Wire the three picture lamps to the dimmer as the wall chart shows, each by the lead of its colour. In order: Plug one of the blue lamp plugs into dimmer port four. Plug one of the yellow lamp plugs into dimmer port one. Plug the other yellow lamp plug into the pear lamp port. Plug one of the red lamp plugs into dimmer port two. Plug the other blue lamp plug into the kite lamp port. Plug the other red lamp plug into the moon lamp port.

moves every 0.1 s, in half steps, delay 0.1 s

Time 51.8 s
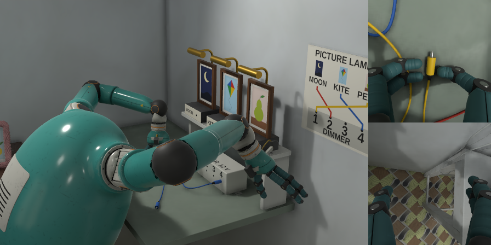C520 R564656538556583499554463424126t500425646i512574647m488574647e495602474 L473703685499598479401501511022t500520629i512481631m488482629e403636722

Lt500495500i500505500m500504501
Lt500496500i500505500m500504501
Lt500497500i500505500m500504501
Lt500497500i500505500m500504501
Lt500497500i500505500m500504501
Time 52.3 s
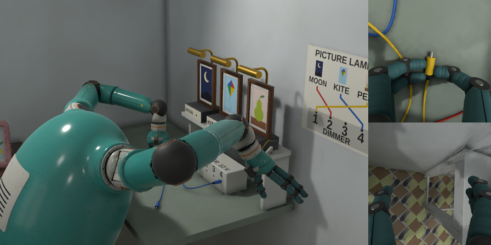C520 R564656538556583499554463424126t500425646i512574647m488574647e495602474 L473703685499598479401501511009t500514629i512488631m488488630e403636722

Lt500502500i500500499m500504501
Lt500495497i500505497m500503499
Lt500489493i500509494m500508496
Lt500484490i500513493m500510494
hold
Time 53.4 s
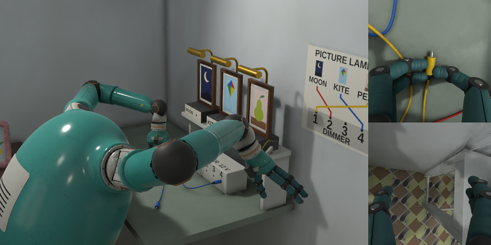C520 R564656538556583499554463424126t500425646i512574647m488574647e495602474 L473702685498598479401501511005t500512629i512490631m488490630e403636722

L503456497503496501500t500490493i500510495m500508496
L508444479506486499500
L514440458509474496500
L519446436514460492500
L524456421516450491500
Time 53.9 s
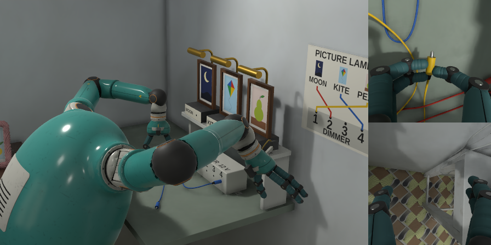C520 R564656538556583499554463424126t500425646i512574647m488574647e495602474 L475689679503599485400503496005t500512629i512490631m488490630e405632722

L528464417514446487500t500489493i500511495
L531468418509446485500t500487492i500512494m500510495e585494488
L531470418501446484500t500489494i500510495m500508496e589488479
L533470417496444482500e593494473
L534470421489446481500t500488493i500511494m500509495e583494471
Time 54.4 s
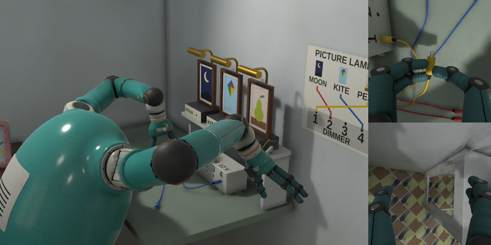C520 R564656538556583499554463424126t500425646i512574647m488574647e495602474 L483679656520598499416517449005t500512630i512490631m488490630e426630719

L538470424482448480500
L539470425477448482500t500489493m500508495
L539472425473450484500
L539472427470452483500
L541470426470454483500
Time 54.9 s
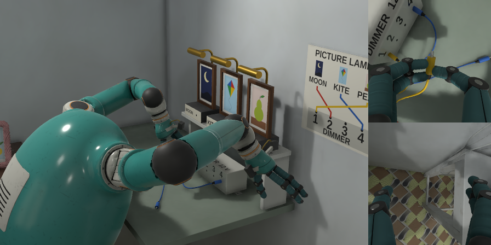C520 R564656538556583499554463424126t500425646i512574647m488574647e495602474 L494671635538592495453514413005t500512630i512490631m488490630e447629710

L546468427470452487500
L549470425471450489500
L556468426477448493500
L565466425486446498500
L572466426494442501500
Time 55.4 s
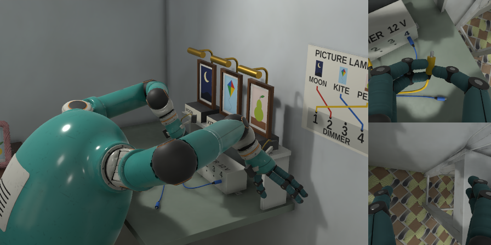C520 R564656538556583499554463424126t500425646i512574647m488574647e495602474 L508662615550586494499494400005t500512630i512490631m488490630e466628694

Re501500502 L575468433499442503500t500487492i500512494m500510495e556434378
L582468439504444505500t500486491i500513493m500511494e538418375
L584468449505448506500t500485490i500514492m500512493e524422373
L582474472502460510500e513452402
L573480496498476514500
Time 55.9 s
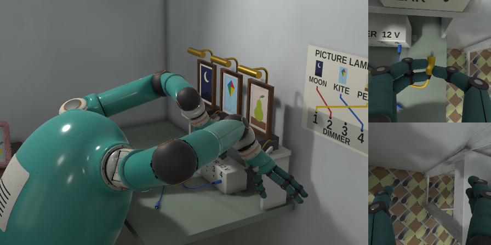C520 R564656538556583499554463424126t500425646i512574647m488574647e495602474 L530653598542589520549497413005t500512630i512490631m488490631e480610660

L559488515491490515500
L542494520491498513500
L524498513494500507500t500486491m500511494
Lt500489493i500511494m500509495
L500498500
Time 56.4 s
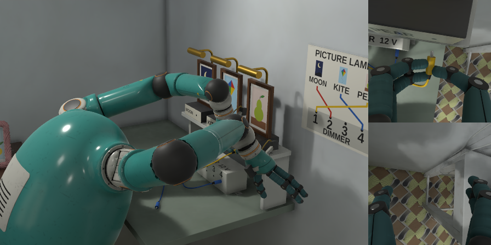C520 R565656538556583499554463424126t500425646i512574647m488574647e495602474 L541651601530594518556499417005t500512630i512490631m488490631e482610651

hold
hold
hold
L503498503498500505500
L509492505492500517500
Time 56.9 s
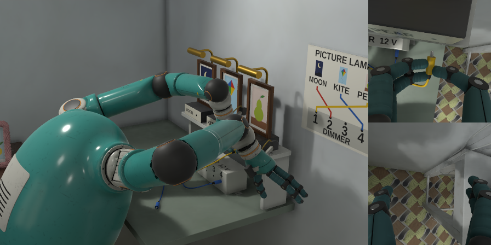C520 R564656538556583499554463424126t500425646i512574647m488574647e495602474 L541651601530594518555499417005t500512630i512490631m488490631e482610651

L511490506487502525500
L511490506486504526500
L510492507487502519500
L510496507
L511498506
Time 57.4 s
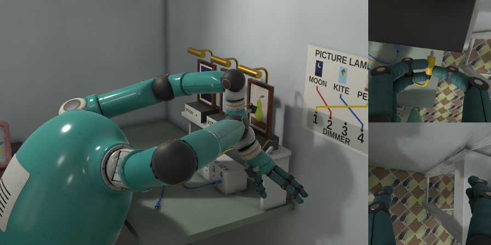C520 R565656538556583499554463424126t500425646i512574647m488574647e495602474 L543649602511599507554500416005t500512630i512490631m488490631e483611647

L511500506
L512500508
L512500508t500487491i500512493m500510494
L512500508t500486490i500514492m500511493
L514502507t500485489m500512492
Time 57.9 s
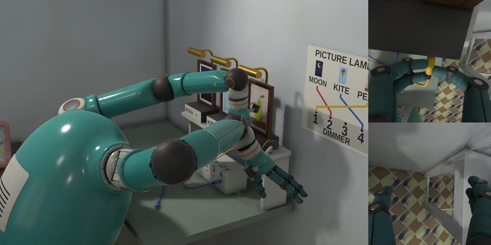C520 R564656538556583499554463424126t500425646i512574647m488574647e495602474 L545649603511599507554500416005t500512630i512490631m488490631e483611645

L515502509i500515492
L516500510
hold
L512500508
L513500509
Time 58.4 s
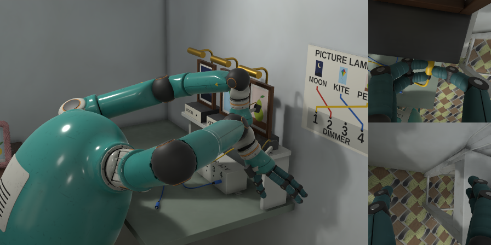C520 R564656538556583499554463424126t500425646i512574647m488574647e495602474 L546649604511599507554500416005t500512630i512490631m488490631e483611644

L516500510
hold
L518500510
L518500511
hold
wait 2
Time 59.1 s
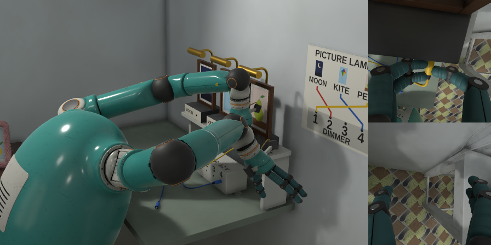C520 R564656538556583499554463424126t500425646i512574647m488574647e495602474 L546649604511599507554500416005t500511630i512489632m488490631e483611643

L510500508
L504500505
L501500502
L498500501
hold
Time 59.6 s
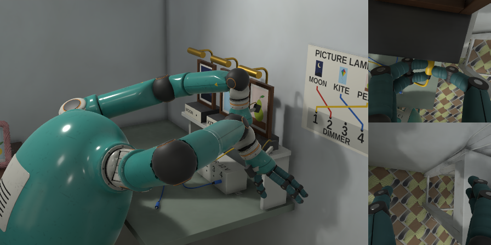C520 R565656538556583499554463424126t500425646i512574647m488574647e495602474 L546649604512599507554500416005t500512630i512490632m488490631e483611645

L500500500501500502500t500486491i500514492m500511494
Lt500489493i500511494m500509495
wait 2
Lt500493495i500507496m500505497
Lt500502499i500498498m500497499
Lt500508501i500492499m500492500
Lt500508500i500491499m500491500
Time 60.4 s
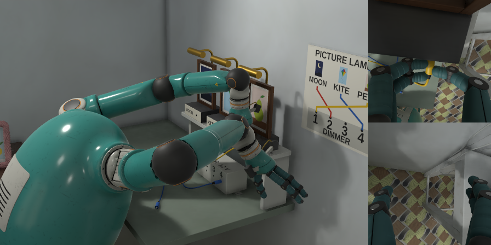C520 R564656538556583499554463424126t500425646i512574647m488574647e495602474 L546649604511599508554500416006t500512630i512489631m488490631e483611644

Lt500508500i500492500m500492500
Lt500503499i500496500m500496500
Li500499500m500499500
Lt500499500
L495498498
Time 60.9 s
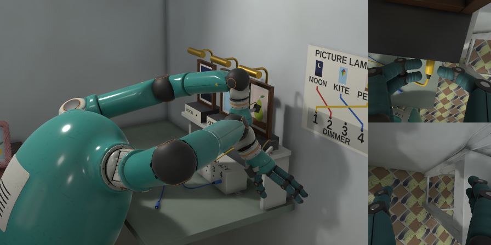C520 R564656538556583499554463424126t500425646i512574647m488574647e495602474 L546649604511599508554500416023t500521629i512481630m488481630e483611644

L489494496
L482486490
L471478485
L455470479499498498500e489468518
L442466478497494497500e482460532
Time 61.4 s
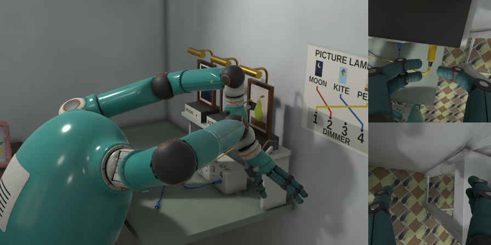C520 R565656538556583499554463424126t500425646i512574647m488574647e495602474 L541645601511599508554500416022t500520629i512481630m488481630e482609646

L435480497493486490500e480476566
L433498517487478482500
L433508531484472479500
L430516539480466476500
L426524545475462474500
